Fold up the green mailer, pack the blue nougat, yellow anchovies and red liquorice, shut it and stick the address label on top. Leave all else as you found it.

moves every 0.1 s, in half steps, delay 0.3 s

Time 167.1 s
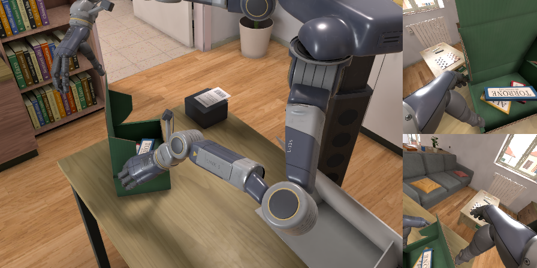C540 R420641475520595475437493423096t515488623i521606624m504606626r488607622l473601604e472614568 L456703449490589545597498524093t517508624i522400626m504402625r488399622l473402605e542653376

Lt498496501
hold
Lt498497501i499500500
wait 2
Lt498494501i499502500
Lt498492501i499503500m500501500
Lt498491502i499504501
Lt498492501i499503501
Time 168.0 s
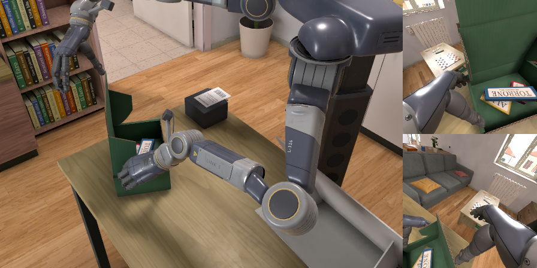C540 R420641476520595475437493423096t515488623i521606624m504606626r488607622l473601604e472614568 L456703449490589545597499524093t517508624i522400626m504400625r488399622l473401605e542653376

Lt498494501i499502501
hold
Lt498495501m500499500
Lt498496501i499501500
hold
hold
Lt498496501
hold
Lt498497501i499500500
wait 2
Lt498494501i499502500
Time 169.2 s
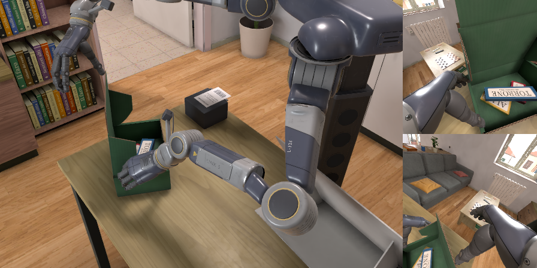C540 R420641476520595475437493423096t515488623i521606624m504606626r488607622l473601604e472614568 L456703449490589545597498524094t517509624i522400625m504400625r488399622l473401605e542653376

Lt498491502i499503501m500501500
Li499504501
Lt498492502i499503501
hold
Lt498492501
hold
Lt498491501
Lt498492501
Lt498493501i499502500
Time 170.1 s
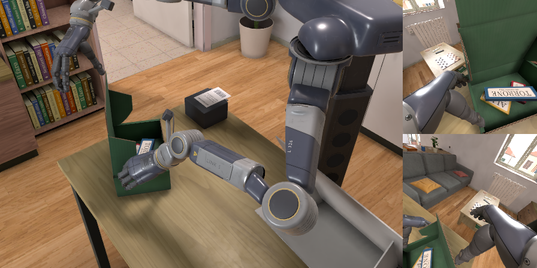C540 R420641476520595475437493423096t515488623i521606624m504606626r488607622l473601604e472614568 L456703449490589545597498524093t517508624i522400626m504401625r488399622l473401605e542653376

Lt498495501m500499500
hold
Lt498496501i499501500
hold
Lt498496501
hold
Lt498497501
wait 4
R495516496
R489532494
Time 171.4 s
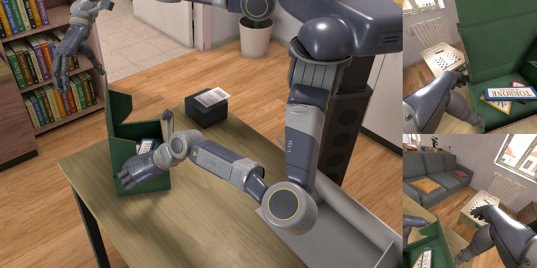C540 R420641476520595475437493423096t515488623i521606624m504606626r488607622l473601604e472614568 L456703449490589545597498524094t517509624i522400625m504400625r488399622l473401605e542653376

R489538494
R495534496
R523524503497500503500
R557514513498498506500
R571508517498500506500e527506558 Li499500500
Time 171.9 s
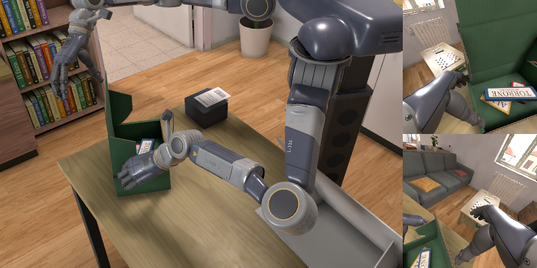C540 R418647474520595476437493423096t515488623i521606624m504606626r488607622l473601604e472617567 L456703449490589545597499524094t517509624i522400625m504400625r488399622l473401605e542653376

R574512517499500504500t501500500e526500553
R571518514499500504500
R569524513498500506500
R569528513498500506500
R568532515499500504500t502499500e529516537
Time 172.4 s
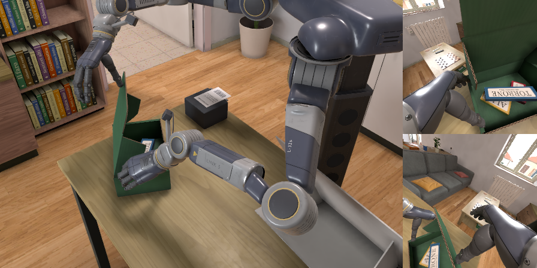C540 R433652477515595474438489423096t514489623i521606624m504606626r488607622l473601604e477620578 L456703449490589545597498524094t517509624i522400625m504400625r488399622l473401605e542653376

R573544516499500504500e532518537
R575558515498502506500t502498499e538528539
R571568514496502507500t502497499e539536532
R564572514498500509500e539548525
R557578513499500507500t502498499e545562521
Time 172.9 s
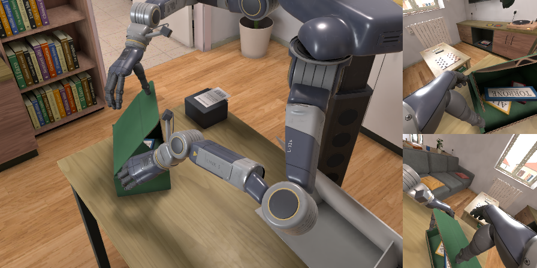C540 R452661481510596473438484423096t515489623i521606624m504606626r488607622l473601604e485625589 L456703449490589545597499524094t517509624i522400625m504400625r488399622l473401605e542653376

R551582511498500506500e550570515
R542586509496502507500t502498499e555574509
R532588508498502509500e559574504
R522584505497502510500
R515574504495502512500t501499500
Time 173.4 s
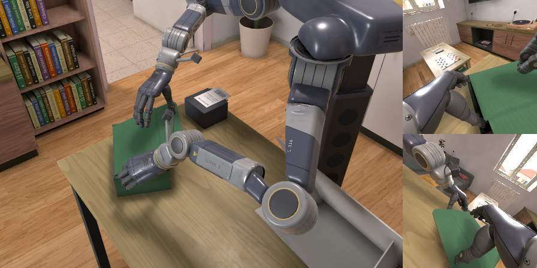C540 R467682484503595470439478424096t516487622i521606624m504606626r488607622l473601604e497639596 L456703449490589545597499524094t517509624i521400625m504400625r488399622l473401605e542653376

R506558505493502515500t502501500
R498546506489502517500
R489538504482500519500t501503500
R483530504479500519500t500503501
R488520505484502513500t498504501
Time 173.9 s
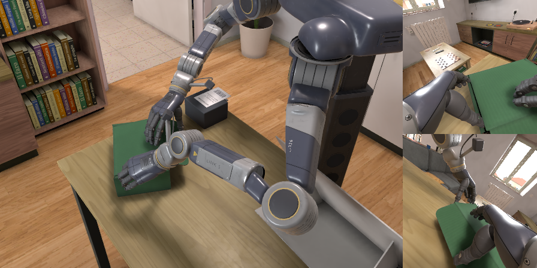C540 R471701485491593465440467427096t519486622i521606624m504606626r488607622l473602604e514657596 L456703449490589545597498524094t517509624i522400625m504400625r488399622l473401605e542653376

R492506504495502503500t497505501
R492480501503504490500t496505500m499499500
R490454500509508479500t500504501 L503512503
R491440498510510475500t495504501 L505504497
R495438496510510475500t496503501 L502488488496502502500e502482488
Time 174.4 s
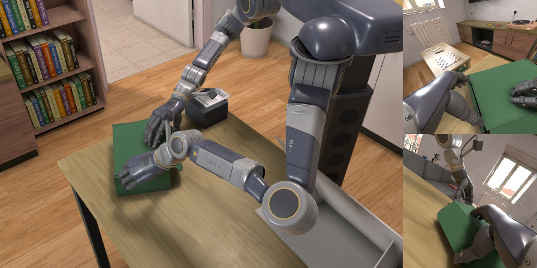C540 R469705485483588455443454431096t519488622i521606624m505607625r488607622l473602604e524662597 L456703449490589545597498524094t517508624i522400625m504400625r488399622l473401605e542653376

R500438497510510475500t501501500 L481452482491520508500t498499500i499500500m500499500r500499500l499498499e476432472
R503438497510510475500t502500500 L461418481487540513500t499502499i500498500m500497500r500497500l499497498e450380464
R504438495510510475500t499501500 L450404482483548514500t500504499i500497500m500496500r500496500l499496498e440354472
R503440497510510475500t501500500 L449410489483548514500i500497500m500496500l500496498
R504440498510510475500 L453446516483548514500
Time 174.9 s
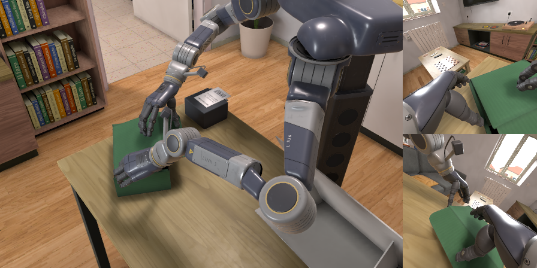C540 R468689484501594465429476434096t517492622i521606624m504606625r488607622l473602604e511656595 L453696446492591542599502514092t515507625i521399625m504400625r488399622l472401605e540646373

R506446499509508476500t496497501 L457486545483550512500m500499500
R503466500506504487500t497497501 L460508558484552510500
R500488500501502496500t498497500 L462512559484552510500
L463514560483550512500
R504500501500500500500 L463512560483550512500
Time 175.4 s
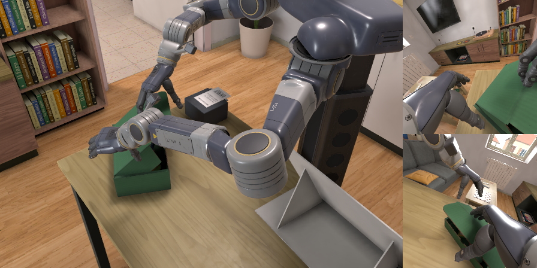C540 R470674484520594472421499439096t515490623i521606624m504606625r488607622l473602603e495646590 L440682450497596529594512467096t515510624i521397625m504396625r488395622l472397603e523618373

L464514559481552510500
Rl499502499 L465518554481552510500e441528571
L467530546483552512500e447526573
L471542535483552512500
L476550529483550512500
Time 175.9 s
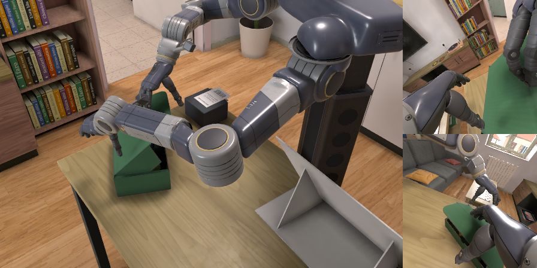C540 R470673484521594472420500440096t515488623i521606624m504606625r488607622l473602603e494645590 L429686465499599513566511426096t515511624i521397625m504396625r488395622l472397603e507627387

L478548526484546510500
L487530515489530507500
L496510505
hold
hold
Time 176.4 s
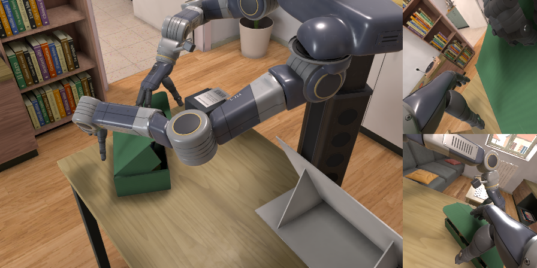C540 R470673484521594472420500440096t515488623i521606624m504606625r488607622l472604602e494645590 L421698474494600500526502403096t515511624i521397625m504396625r488395622l472397603e495634408

hold
hold
R501500498
R503500497 L503498500
hold
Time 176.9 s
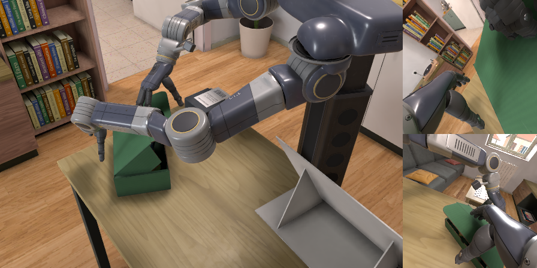C540 R470673484521594472420500440096t515488623i521606624m504606625r488607622l472604602e494645590 L421699474493600499524501403096t515511624i521397625m504396625r488395622l472397603e494635411

hold
hold
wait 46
R484500494499500502500 L514538501
R466502490497500503500 L526574506e512538505
R471508491495500506500 L529558506e510528498
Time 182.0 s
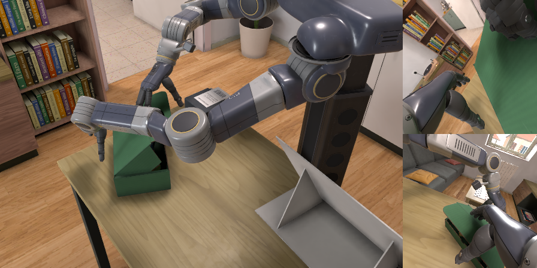C540 R470674484521594472420500440096t515488623i521606624m504606625r488607622l472604602e494645589 L421699474493600499524501403096t515511624i521397625m504396625r488395622l472397603e494635410

R488512495493500512500e518516507 L523518503e506510489
R506516502486502520500e544534518 L516498500e504502493
R515518504480502528500 L509496502
R516520506476500529500
R513522506479500529500
